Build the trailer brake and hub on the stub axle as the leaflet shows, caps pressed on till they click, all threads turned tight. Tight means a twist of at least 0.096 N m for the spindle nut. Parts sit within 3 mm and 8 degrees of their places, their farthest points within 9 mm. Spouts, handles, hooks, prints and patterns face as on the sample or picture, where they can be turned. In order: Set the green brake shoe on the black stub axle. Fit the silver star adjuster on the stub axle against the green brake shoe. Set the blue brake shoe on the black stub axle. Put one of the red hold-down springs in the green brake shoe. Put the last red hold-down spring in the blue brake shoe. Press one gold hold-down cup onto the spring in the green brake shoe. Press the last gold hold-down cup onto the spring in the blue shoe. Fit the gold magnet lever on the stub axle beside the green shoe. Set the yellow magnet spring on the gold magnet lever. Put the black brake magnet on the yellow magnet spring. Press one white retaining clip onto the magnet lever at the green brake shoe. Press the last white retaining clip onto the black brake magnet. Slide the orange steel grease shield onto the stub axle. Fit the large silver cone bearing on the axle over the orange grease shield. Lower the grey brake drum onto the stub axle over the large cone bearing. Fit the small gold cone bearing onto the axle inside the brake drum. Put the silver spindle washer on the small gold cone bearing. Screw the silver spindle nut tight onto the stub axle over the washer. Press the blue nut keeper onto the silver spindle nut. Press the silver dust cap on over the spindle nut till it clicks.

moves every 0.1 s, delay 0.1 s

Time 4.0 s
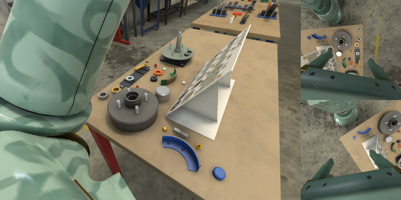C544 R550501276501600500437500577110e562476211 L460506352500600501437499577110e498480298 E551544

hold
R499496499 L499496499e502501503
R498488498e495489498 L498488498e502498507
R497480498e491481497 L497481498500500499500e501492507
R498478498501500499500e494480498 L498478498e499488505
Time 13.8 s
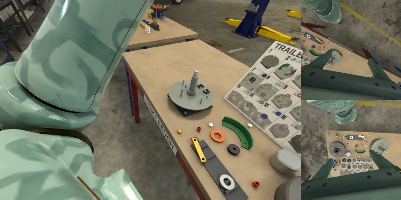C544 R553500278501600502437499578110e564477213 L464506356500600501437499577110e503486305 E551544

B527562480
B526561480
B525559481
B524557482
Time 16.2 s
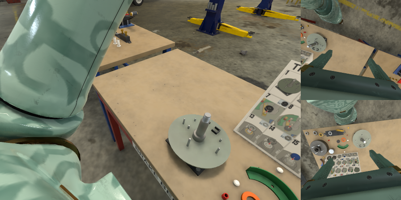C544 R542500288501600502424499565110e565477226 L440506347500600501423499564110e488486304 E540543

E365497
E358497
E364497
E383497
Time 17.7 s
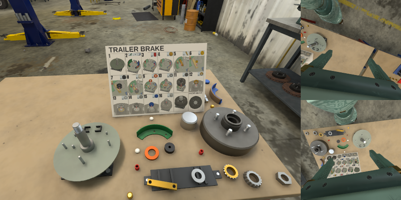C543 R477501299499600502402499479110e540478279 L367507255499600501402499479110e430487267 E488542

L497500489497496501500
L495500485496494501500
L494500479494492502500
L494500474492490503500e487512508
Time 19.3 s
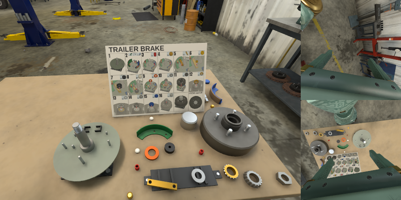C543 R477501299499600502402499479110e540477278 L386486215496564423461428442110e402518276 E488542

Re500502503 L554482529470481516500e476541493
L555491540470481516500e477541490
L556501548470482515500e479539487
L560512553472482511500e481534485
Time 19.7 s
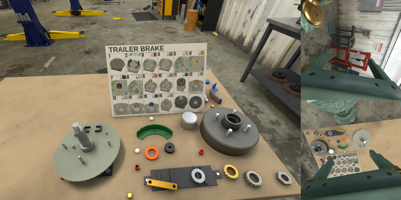C543 R477501299499600502402499479110e540478279 L413481233512518402498402481110e390540272 E488542

L566524555478480505500e484526486
L573536557488476497500e489515489
L576547556503474490500e494504494
L570553551517474488500e497493498
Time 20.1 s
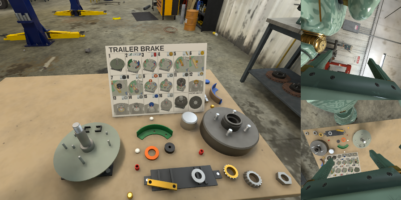C543 R477501299499600502402500479110e540478279 L440493255539497408499400503110e386548268 E488542

L559554546527477488500e499488501
L546553544534482490500e501486502
L535552543537487492500e502484502
L526550543538492495500e503483503
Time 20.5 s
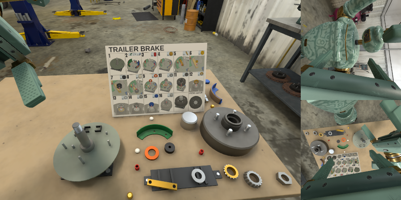C543 R477501299499600502402500479110e540478278 L463517275566522428488409461110e386544269 E488542

L517548542538496498500e503484502
L509545541538499501500e503485502
L502541540536503503500e503485502
L497537537533505504500e503486502
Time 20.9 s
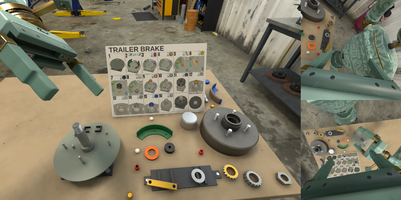C543 R477501299499600502402499479110e540477278 L469541296568558455487448415110e388536270 E488542

L493533535529506506500e502487500
L489527531526508507500e502488500
L488522527523508507500e502489500
Re500502503 L488518523519507507500
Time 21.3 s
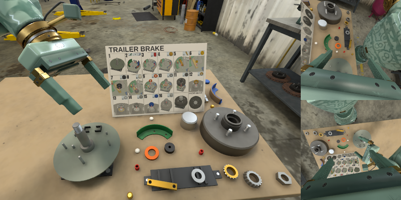C543 R477501299499600502402500479110e540477278 L465555310558577474480483404110e389532270 E488542

L489514519515507507500
L491511515512506506500
L493507510509504504500
L495504505505502502500
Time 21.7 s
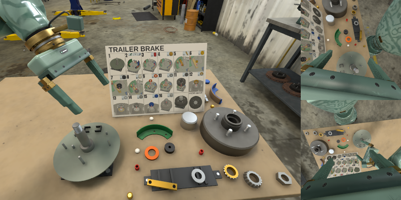C543 R477501299499600502402499479110e540478279 L460560316549586485472499404110e389530270 E488542

L498501502502501501500
hold
hold
hold
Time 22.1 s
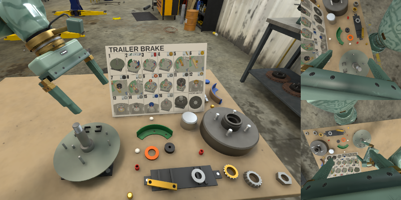C543 R477501299499600502402499479110e540478279 L460560317548587486471500404110e389530270 E488542

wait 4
L500499499
hold
hold
R503502501499502500500 L506505501
R506506504499506500500 L512512503
R510510508498510499500 L521521507
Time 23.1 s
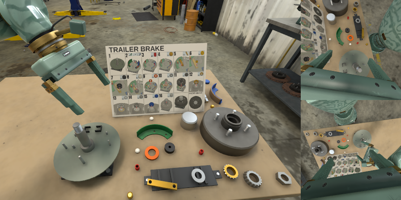C543 R478502300499600501401499484110e541479281 L462563318548587486471500404110e391531272 E488542

R514513510497513499500 L528528510500500500460
R516516512496516500500 L533533512500500500460
R517517512496517500460 L536535513500499500460
R518518513496517500460 L536536512500499500460
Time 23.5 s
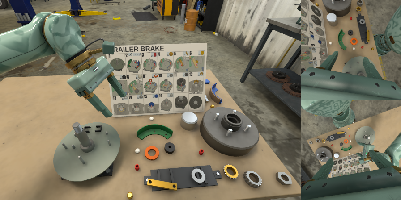C543 R484509306499600496400500507101e549482287 L476577323548587485471499404068e401538279 E488542

R517518513496518501460 L536536512501500500460
R517518513496518501460 L536536513501500500484
R518517512496517501468 L536536513
R517517512496517501500 L534535512
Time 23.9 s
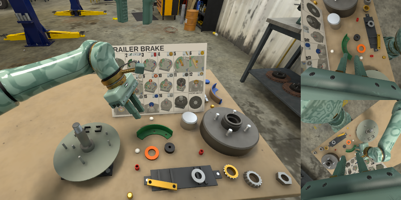C543 R491516311496599490405499531029e556487293 L490592328547587485471499404022e411545284 E488542

R517518512496517501500 L530531511
R517518512496517502500 L523523508
R517517513496518502500 L515515505
R517517512497518502500 L507507502
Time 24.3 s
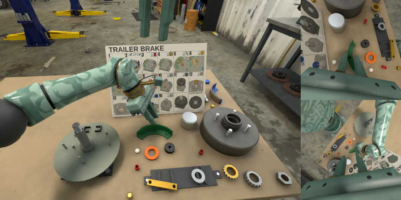C543 R500525318489598485418500558029e568496299 L502605333547587485471499404022e427553287 E488542

R517517512497517502500
R516516512497516502500
R514515510498514502500
R511511507498511502500
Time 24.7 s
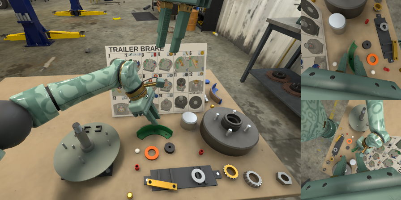C543 R507533323482597485435500576029e578503301 L502605333547587486472500404022e427553287 E488542

R507506505499507502500
R503503502500503501500
hold
hold
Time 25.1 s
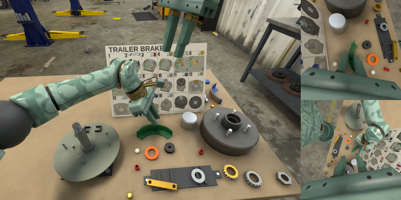C543 R509535325479597485440500580029e581506302 L502605333547587486471500404022e428553288 E488542

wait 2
R500499499
hold
R500499498
hold
R500499499
hold
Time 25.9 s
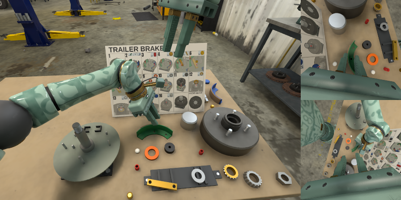C543 R509534325479597485440500580029e581505302 L502605333547587486471500404022e427553288 E488542

L504502500500499499500
L510505501
L513510502500499500500
L512515502500499500500
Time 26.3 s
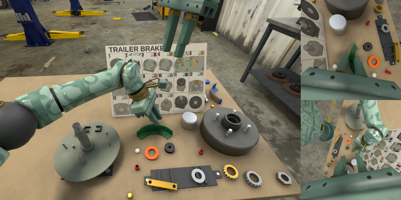C543 R509534325479597485440500580029e581505302 L506608333548587486473500404022e431555288 E488542

L508517500500499500500
L504516500
L501511500
L500505499
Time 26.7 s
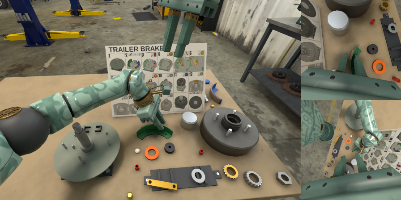C543 R509534325479597485440500580029e581505302 L508614334548587486473500404022e434558287 E488542

hold
hold
L500499500500500500478
hold
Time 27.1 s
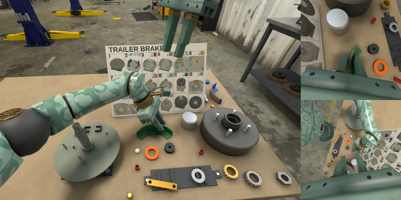C543 R509534325479597485440500580029e581505302 L508615334548587486473500404022e434558287 E488542

hold
hold
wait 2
R503500502500503500500 L500491499500499500500
R506501504499506501500 L499482499500497500500
